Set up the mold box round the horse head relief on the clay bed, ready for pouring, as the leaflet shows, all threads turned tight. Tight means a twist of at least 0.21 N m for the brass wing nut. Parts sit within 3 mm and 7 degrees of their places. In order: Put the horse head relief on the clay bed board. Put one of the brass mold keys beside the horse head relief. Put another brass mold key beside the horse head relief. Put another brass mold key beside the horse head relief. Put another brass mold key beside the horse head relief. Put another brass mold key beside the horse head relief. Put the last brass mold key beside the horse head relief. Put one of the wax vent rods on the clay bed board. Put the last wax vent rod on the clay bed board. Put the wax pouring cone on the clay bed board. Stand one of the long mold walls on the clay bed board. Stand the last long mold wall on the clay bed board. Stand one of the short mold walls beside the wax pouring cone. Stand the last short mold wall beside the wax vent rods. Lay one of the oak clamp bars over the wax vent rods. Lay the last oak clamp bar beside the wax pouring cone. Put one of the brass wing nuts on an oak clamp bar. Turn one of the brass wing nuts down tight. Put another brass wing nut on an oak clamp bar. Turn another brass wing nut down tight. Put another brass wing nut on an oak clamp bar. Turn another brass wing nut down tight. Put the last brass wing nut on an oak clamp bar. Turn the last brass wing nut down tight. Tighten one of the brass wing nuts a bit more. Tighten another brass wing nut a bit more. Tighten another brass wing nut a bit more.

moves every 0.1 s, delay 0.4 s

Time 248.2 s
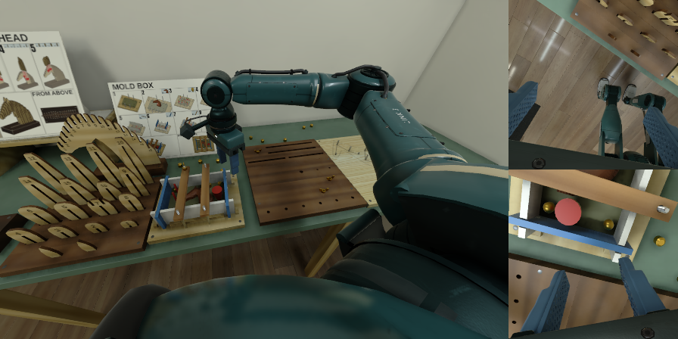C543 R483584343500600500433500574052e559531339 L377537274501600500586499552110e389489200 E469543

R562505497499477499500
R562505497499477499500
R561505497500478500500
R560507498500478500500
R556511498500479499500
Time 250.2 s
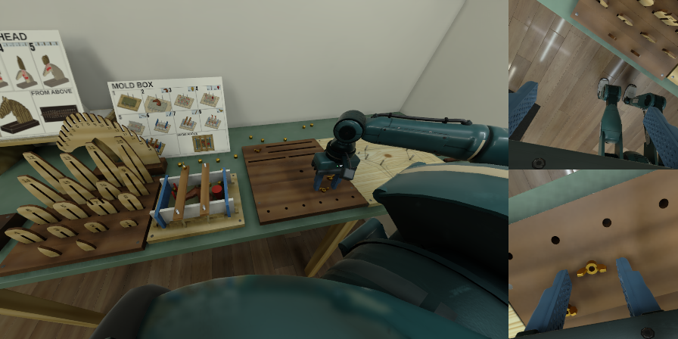C543 R556604341500600500400500491046e616539296 L377536274500600500586500552110e389488200 E469543

R500502500499500499460
R500502500500500499460
R501502500500501499460
R503502500500501499467
hold
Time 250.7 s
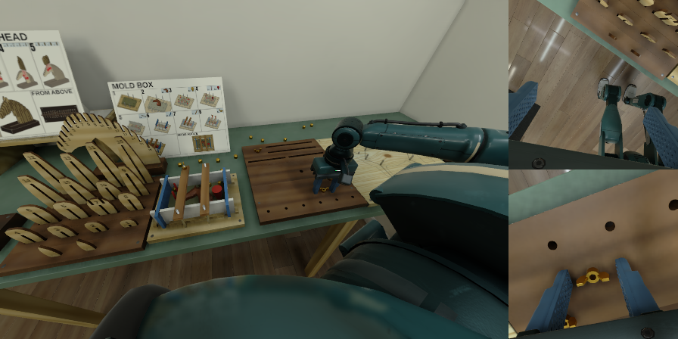C543 R556608341500600500400500491046e616539297 L377536274500600500586500552110e389488201 E469543

hold
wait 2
R503496500
R502488500
R496473501
R488463502
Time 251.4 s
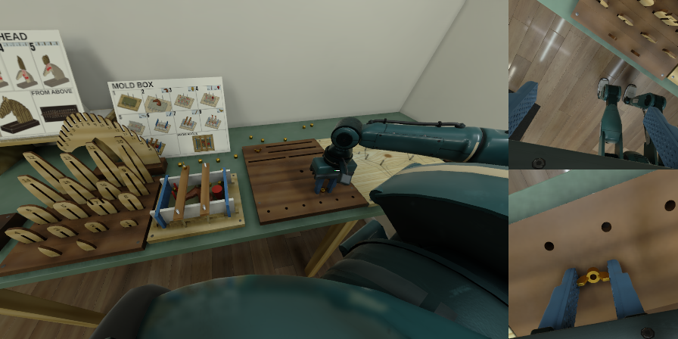C543 R555608341499600500400499491030e616539297 L377537274500600500586500552110e389488200 E469543

R470465504
R453475506
R442485507e466493550
R439492507500501501500e460489549 Le499495499
R440495507e454489545
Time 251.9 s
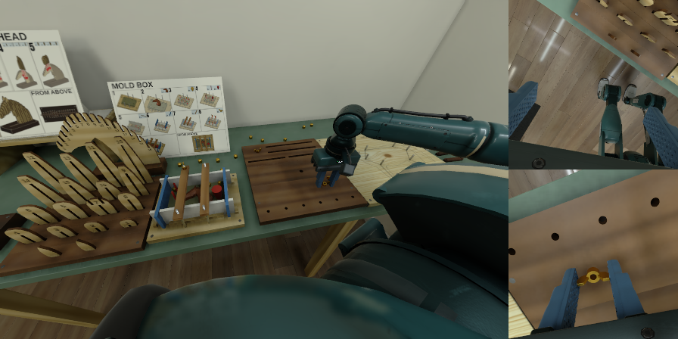C543 R553598341500600500400500491030e615539297 L377536274500600500586500552110e389488200 E469543

R440495508
R439494508
R439495508
R439495508500501501500
R439495507
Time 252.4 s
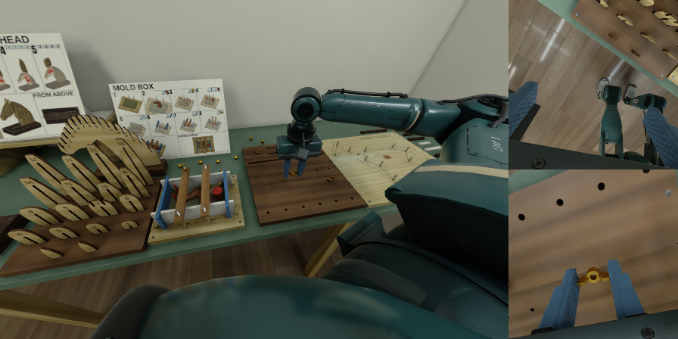C543 R525591344500600500400500492030e597537321 L377538274500600500585500552110e388489200 E469543

R439495507e441494516
R439494508e440493511
R441494508e441495506
R443495507501501501500e445495501
R453496506e453496498
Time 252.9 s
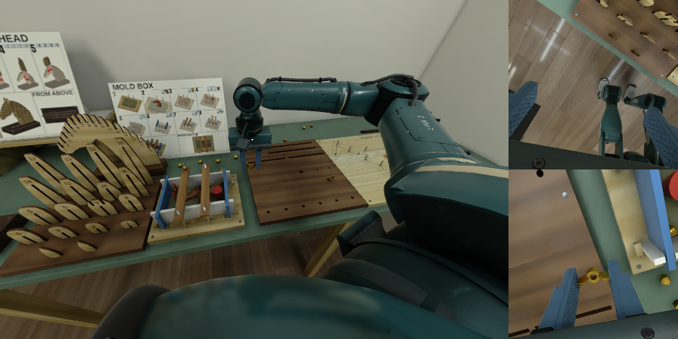C543 R493588348500600499400500493030e568534338 L377537274500600500586500552110e389488200 E469543

R466496505e466499497
R483498504
R495500502
hold
hold
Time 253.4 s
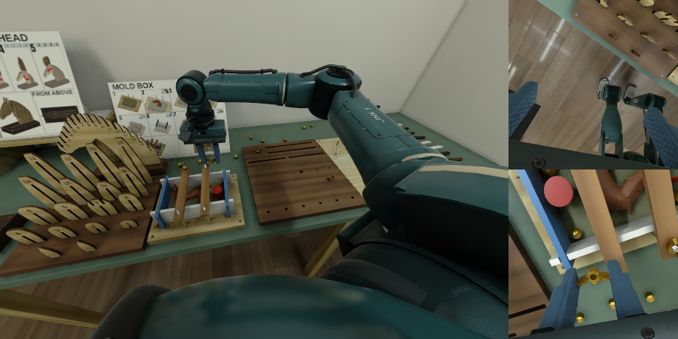C543 R463585351500600499400500494030e538531340 L377537274500600500586500552110e389488200 E469543

hold
hold
R501504501
R501508501
R500510501
R500508500
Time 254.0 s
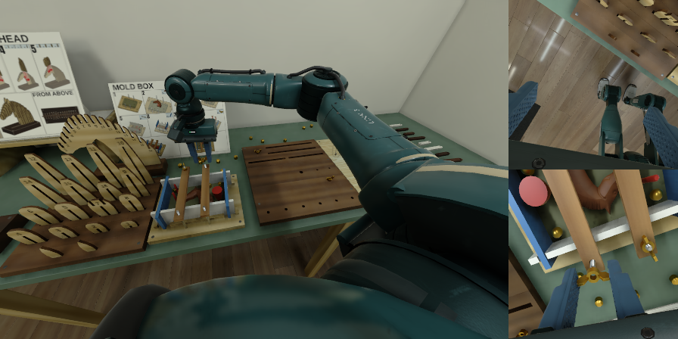C543 R458585351499600499400499494030e534531340 L377538274500600500586500552110e389488200 E469543

R500507500
R500506500
hold
hold
hold
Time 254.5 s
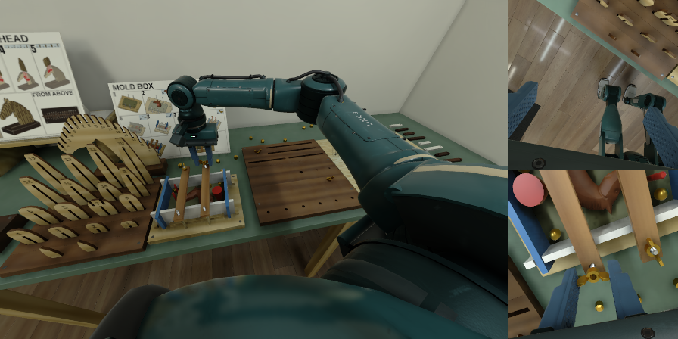C543 R459589352499600499400499494030e534533340 L377538274500600500586500552110e389488200 E469543

R500502500
R500504500
R500505499
R500504499
hold
R500503499499500500500
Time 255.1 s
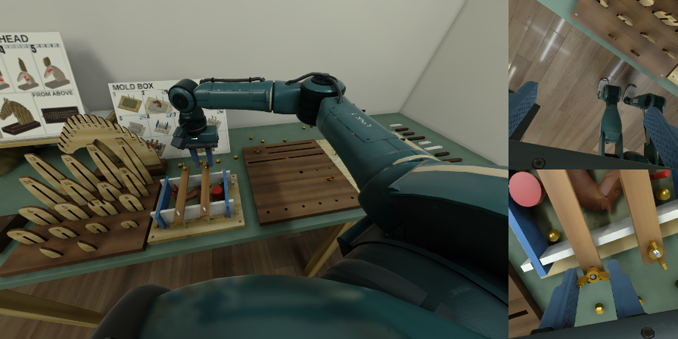C543 R459591352499600499400499494030e534534340 L377538274500600500586500552110e389488200 E469543

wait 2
R500503499500520500500
R500503499500540500500e499499500
R500503499499549500500
R500503499499549500500
R500503499500550500500e499498500
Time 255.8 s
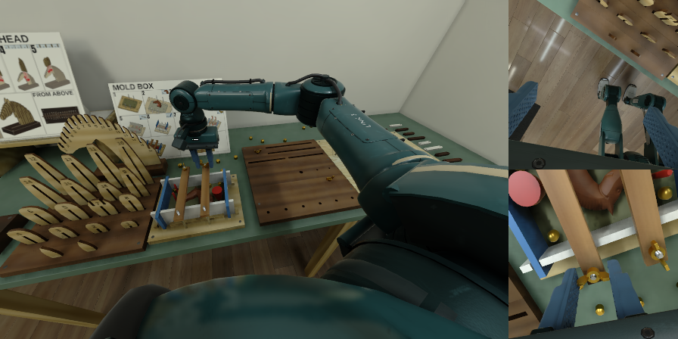C543 R459591352499600499400499497030e534535340 L377538274500600500586500552110e389488200 E469543

R500503499500550500500
R500503499500550500500
R500503499500547500512e499499500
R500503499500530500500
R500503499500512500500
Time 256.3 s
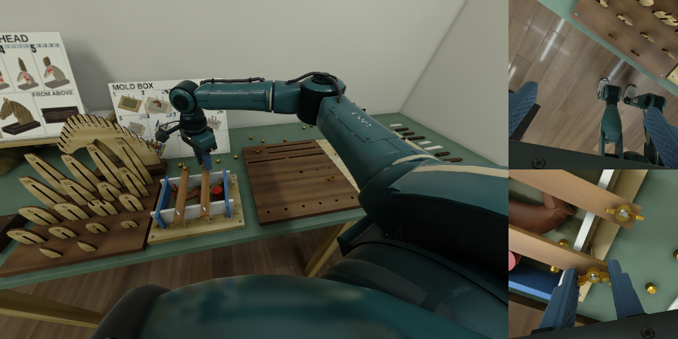C543 R459591352499600499433500575030e534534340 L377537274500600500586500552110e389489200 E469543

hold
R499499500
R495494500
R490489501
R486491506
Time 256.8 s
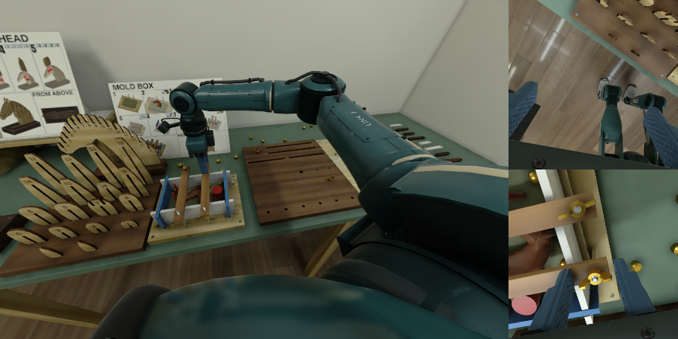C543 R459592352499600499481501598042e534533340 L377538274500600500586500552110e389488200 E469543

R485496512
R490500517
R497501519
R505500517
R510500513
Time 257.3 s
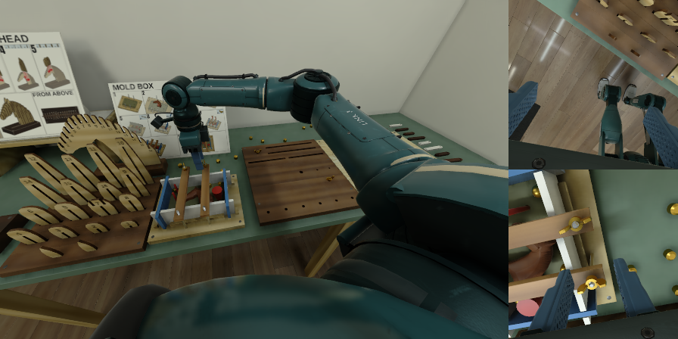C543 R455589353499600499481501598042e530532339 L377538274500600500586500552110e389488200 E469543

R515500508
R518500505
R520500501e517496504
R517500495
R510500489
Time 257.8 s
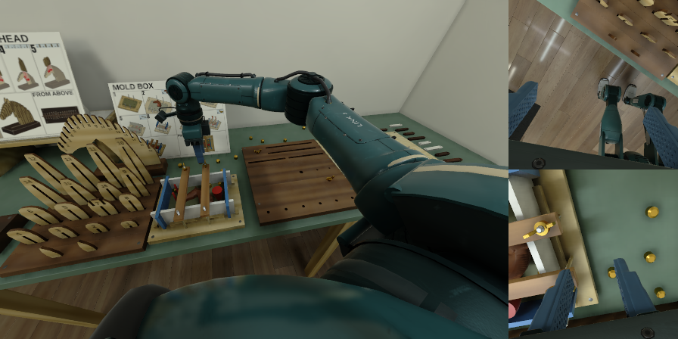C543 R454589361499600499481501598043e527533339 L377538274500600500586500552110e389488200 E469543

R504501486
R497501485
R491500486
R485500490
R481500494
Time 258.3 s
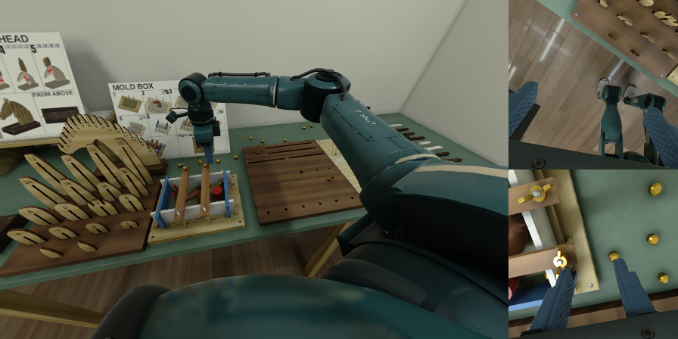C543 R462589359499600500481500598042e536532340 L377538274500600500586500552110e389489200 E469543

R480500499
R483500505
R490500510
R496500513
R503500515
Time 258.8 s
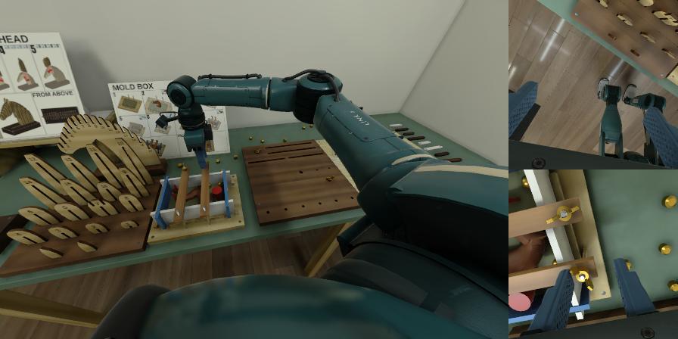C543 R456589355499600499481501598042e532533340 L377538274500600500586500552110e388489200 E469543

R509500514
R516501511
R519501506e516496504
R520501501
R517500494
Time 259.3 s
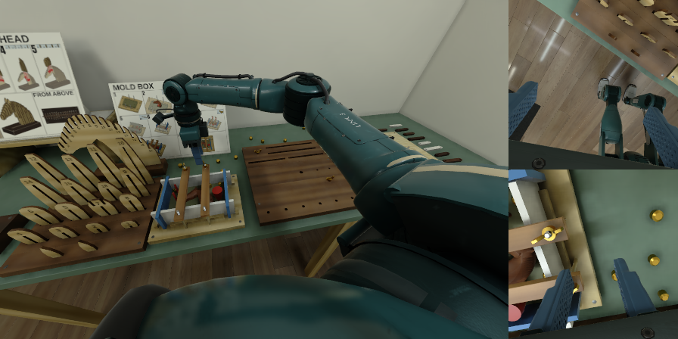C543 R453589360499600499481501598043e526533338 L377538274500600500586500552110e389489200 E469543

R511500489
R504500487
R497500485
R491500486
R485500490
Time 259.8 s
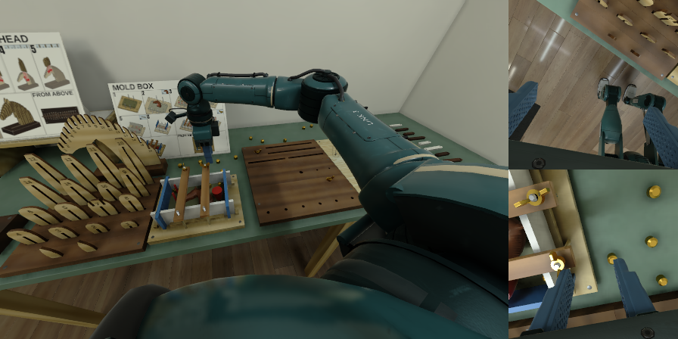C543 R461589361499600499481501598042e534532340 L377538274500600500586500552110e388489200 E469543

R483500494
R487500498
R494500500
hold
hold
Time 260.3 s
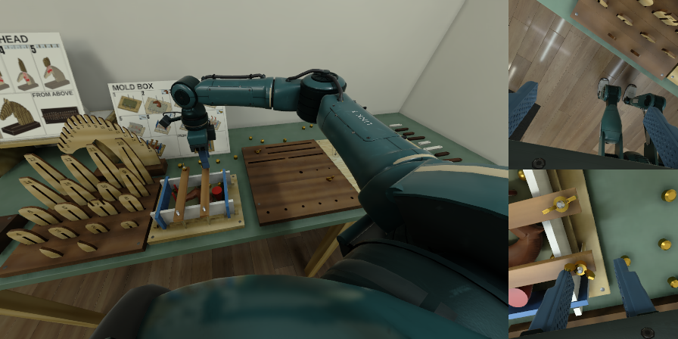C543 R459589355499600499481500598042e533532340 L377538274500600500586500552110e388489200 E469543

hold
R500500500
R497500502
R491500504
R488500508
R492500512
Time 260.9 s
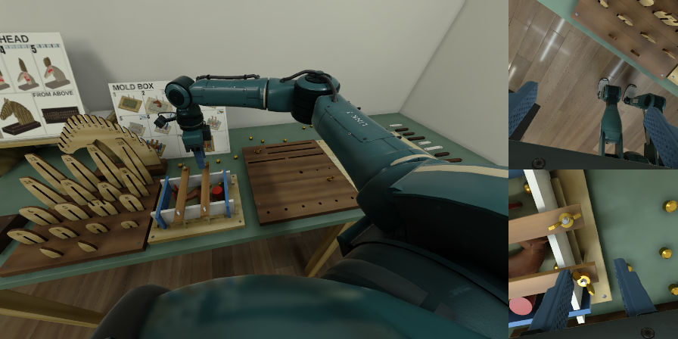C543 R456589355499600499481501598043e530533339 L377538274500600500586500552110e389489200 E469543

R500500514
R508500515
R514501511
R519501507
R520501502e520495503
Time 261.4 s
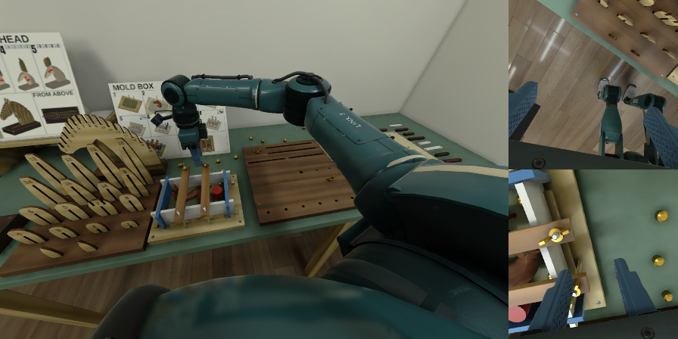C543 R453589358499600499481501598043e526533339 L377538274500600500586500552110e389489200 E469543

R520501497500500499500e519495503
R513500490
R505500486
R498500484
R491500486
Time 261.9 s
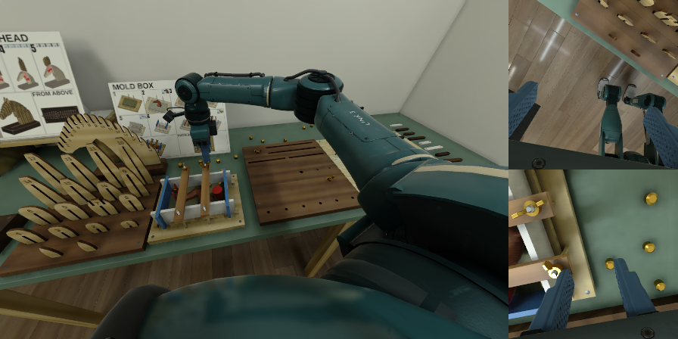C543 R460589362498600499481500598042e532532340 L377537274500600500586500552110e389488200 E469543

R485500489
R481500494
R480500500
R483500506
R491501511
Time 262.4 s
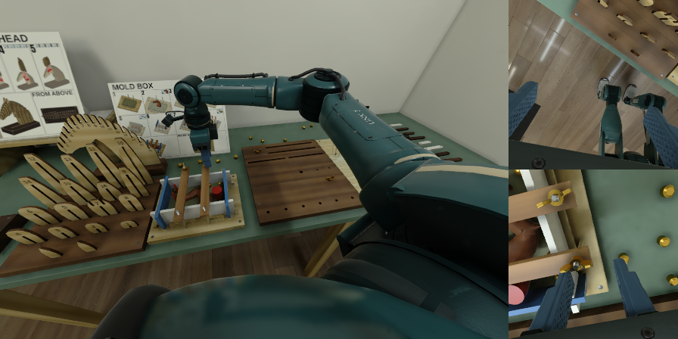C543 R461589356499600499481501598042e535532340 L377537274500600500586500552110e389488200 E469543

R497500514
R504500515
R511500514
R517501510
R520501504
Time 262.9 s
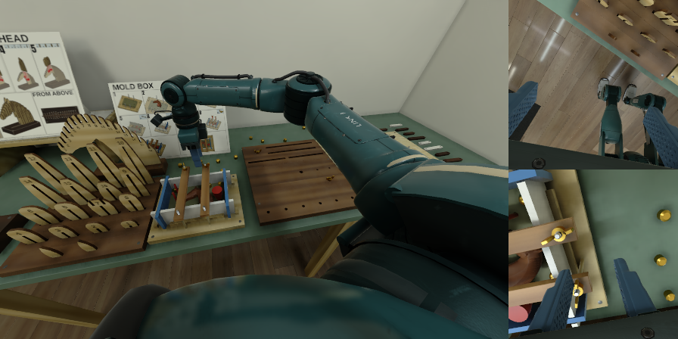C543 R453589357500600498481502598043e526533339 L377537274500600500586500552110e389488200 E469543

R521501500
R516500493e516496503
R508499488e512494501
R501500486
R497500487
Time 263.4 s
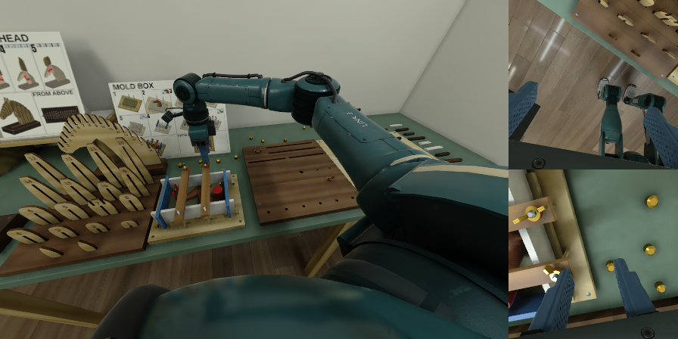C543 R458590362499600499481501598042e531533340 L377538274500600500586499552110e389488200 E469543

hold
hold
hold
R499493499
R502485499500501500510
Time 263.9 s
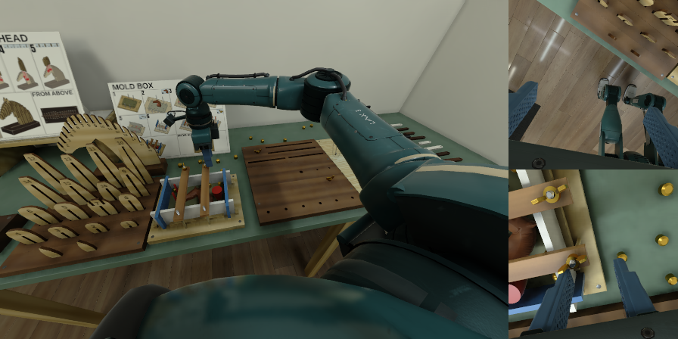C543 R461589357499600499481501598042e535532340 L377537274500600500586500552110e389488200 E469543

R513479500500506500500
R528481500500511500500
R546491499500518500500
R557500499500523500500
R563505499500525500500e561502494
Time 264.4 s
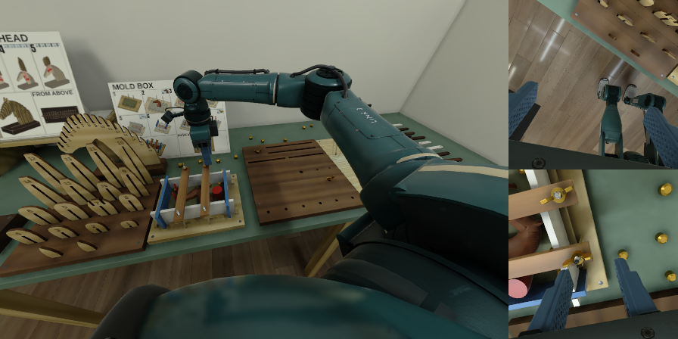C543 R461587356500600499481501598044e535531340 L377537274500600500586500552110e389488200 E469543

R563506499500525500500e562500488
R563506498500525500500
R563506498500525500500
R564506499499525499500
R563506499499525499500
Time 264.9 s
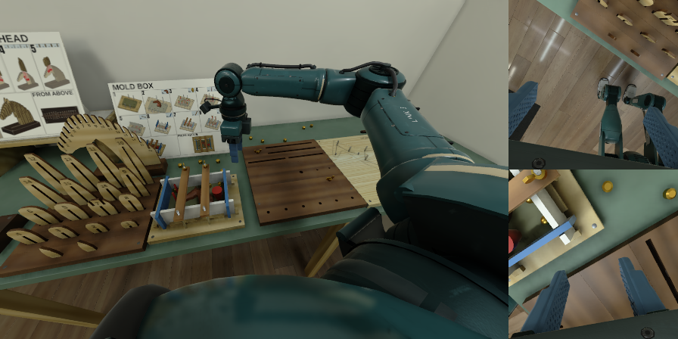C543 R488583356499600500518500598052e559530339 L377538274500600500586500552110e389489200 E469543

R563506498500525499500
R563505498500525499500
R563505498500525500500
R562506499500525500500
R562508498499524499500
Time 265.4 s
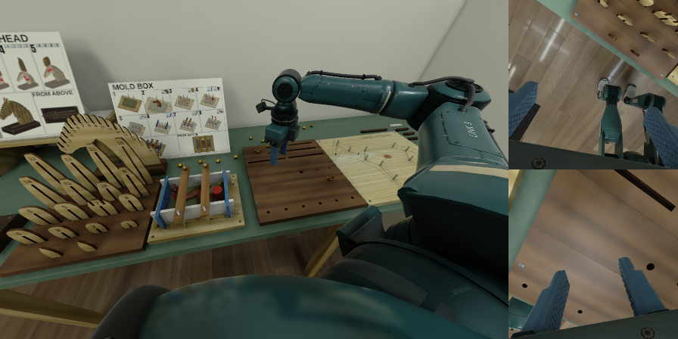C543 R521586355499600500560500580052e589533328 L377537274500600500586499552110e389488200 E469543

R558510498499523499500
R545517499500518499500
R530525500500512499500
R516528500500506500500e504505489
R507526500500502500500
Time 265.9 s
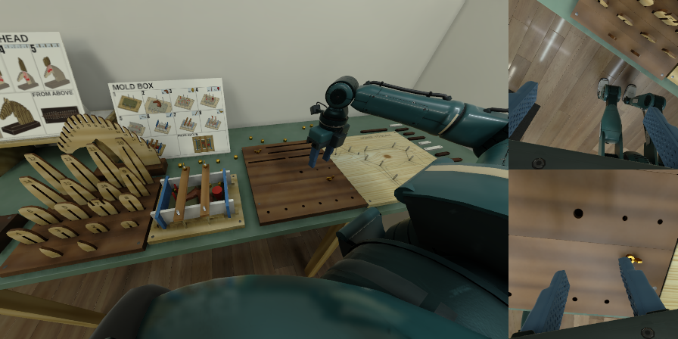C543 R554589355500600500589500546052e610539307 L377537274500600500586499552110e389488200 E469543

R501516500
hold
hold
hold
R500507500500500500494
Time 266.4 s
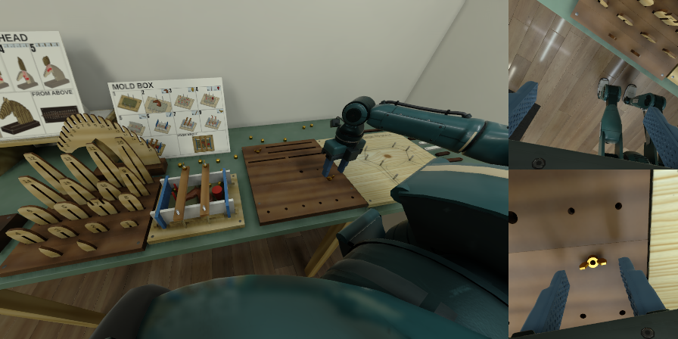C543 R566601355500600500595500531052e615541297 L377537274500600500586500552110e389488200 E469543

R500515500
R500518500
R500515500
R500509500
hold
